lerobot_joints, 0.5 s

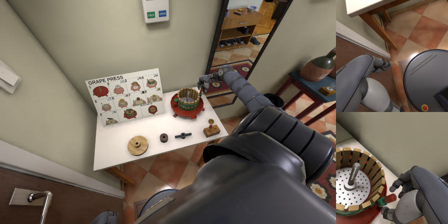R joints -4 55 14 74 64 -54 -12, 454 -634 130, 0 9 -100, 98 -21 -1, 20, tips 15 22 124, 15 72 126, 6 44 74, -10 40 66, -21 39 60. L joints -35 12 -14 132 8 -85 15, 180 129 60, -48 -8 -87, -87 13 47, 96, tips 15 12 123, 21 -106 124, 4 -106 125, -13 -107 122, -28 -104 102. Torso joints 795. Base. Head -39 53. Camera 89 -76 743, 48 -36 -80, -63 -78 -2
{"right_j1.pos": -3.5, "right_j2.pos": 54.5, "right_j3.pos": 14.3, "right_j4.pos": 73.9, "right_j5.pos": 64.0, "right_j6.pos": -54.1, "right_j7.pos": -11.6, "right_grip.pos": 21, "right_thumb_x.pos": 15.0, "right_thumb_y.pos": 22.4, "right_thumb_z.pos": 124.5, "right_index_x.pos": 15.4, "right_index_y.pos": 72.0, "right_index_z.pos": 125.7, "right_middle_x.pos": 5.8, "right_middle_y.pos": 43.6, "right_middle_z.pos": 74.0, "right_ring_x.pos": -10.0, "right_ring_y.pos": 40.0, "right_ring_z.pos": 66.2, "right_little_x.pos": -21.3, "right_little_y.pos": 38.9, "right_little_z.pos": 59.6, "left_j1.pos": -34.9, "left_j2.pos": 12.3, "left_j3.pos": -13.7, "left_j4.pos": 131.7, "left_j5.pos": 8.4, "left_j6.pos": -84.9, "left_j7.pos": 14.9, "left_grip.pos": 100, "left_thumb_x.pos": 15.1, "left_thumb_y.pos": 12.0, "left_thumb_z.pos": 123.1, "left_index_x.pos": 21.1, "left_index_y.pos": -105.7, "left_index_z.pos": 124.2, "left_middle_x.pos": 4.0, "left_middle_y.pos": -106.3, "left_middle_z.pos": 125.3, "left_ring_x.pos": -12.5, "left_ring_y.pos": -106.9, "left_ring_z.pos": 121.6, "left_little_x.pos": -28.1, "left_little_y.pos": -104.4, "left_little_z.pos": 102.2, "t1.pos": 795.5, "forward.pos": 0.0, "left.pos": 0.0, "turn_left.pos": 0.0, "pan.pos": -38.9, "tilt.pos": 52.9}

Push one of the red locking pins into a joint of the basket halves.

{"right_j1.pos": -2.9, "right_j2.pos": 54.6, "right_j3.pos": 14.0, "right_j4.pos": 73.3, "right_j5.pos": 64.1, "right_j6.pos": -54.0, "right_j7.pos": -11.8, "right_grip.pos": 13, "right_thumb_x.pos": 14.9, "right_thumb_y.pos": 27.4, "right_thumb_z.pos": 124.5, "right_index_x.pos": 15.4, "right_index_y.pos": 66.0, "right_index_z.pos": 125.8, "right_middle_x.pos": 5.7, "right_middle_y.pos": 43.7, "right_middle_z.pos": 74.0, "right_ring_x.pos": -10.0, "right_ring_y.pos": 40.0, "right_ring_z.pos": 66.3, "right_little_x.pos": -21.0, "right_little_y.pos": 39.0, "right_little_z.pos": 60.0, "left_j1.pos": -34.9, "left_j2.pos": 12.4, "left_j3.pos": -13.7, "left_j4.pos": 131.7, "left_j5.pos": 8.5, "left_j6.pos": -84.9, "left_j7.pos": 14.9, "left_grip.pos": 100, "left_thumb_x.pos": 15.0, "left_thumb_y.pos": 12.0, "left_thumb_z.pos": 123.1, "left_index_x.pos": 21.1, "left_index_y.pos": -105.7, "left_index_z.pos": 124.2, "left_middle_x.pos": 4.0, "left_middle_y.pos": -106.2, "left_middle_z.pos": 125.3, "left_ring_x.pos": -12.5, "left_ring_y.pos": -106.9, "left_ring_z.pos": 121.5, "left_little_x.pos": -28.1, "left_little_y.pos": -104.4, "left_little_z.pos": 102.2, "t1.pos": 795.5, "forward.pos": -0.2, "left.pos": 0.0, "turn_left.pos": 0.0, "pan.pos": -38.9, "tilt.pos": 52.9}
